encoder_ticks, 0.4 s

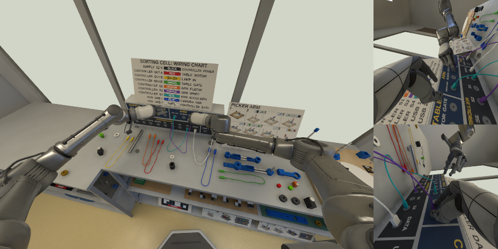R joints 48 44 -70 92 -4 -11 19, 733 -59 964, 77 14 -63, 5 96 28, 0, tips 17 42 134, 18 63 136, 7 48 69, -11 45 61. L joints 38 49 -34 98 114 -32 -93, 718 131 1029, 66 -48 -57, 19 85 -50, 16, tips 15 -28 134, 16 -74 135, 7 -47 80, -11 -43 71. Torso joints 797. Base. Camera 136 -2 1500, 72 -3 -69, -3 -100 0
2594,2552,1249,3100,1998,1924,2270,0,17,42,134,18,63,136,7,48,69,-11,45,61,2478,2601,1661,3162,3344,1684,984,16,15,-28,134,16,-74,135,7,-47,80,-11,-43,71,797,0,0,2048

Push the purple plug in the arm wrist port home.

2597,2546,1251,3092,2002,1915,2273,0,21,73,119,24,30,119,7,48,68,-11,45,60,2479,2600,1661,3159,3345,1682,983,16,15,-28,134,16,-74,135,7,-47,80,-11,-43,71,797,0,0,2048
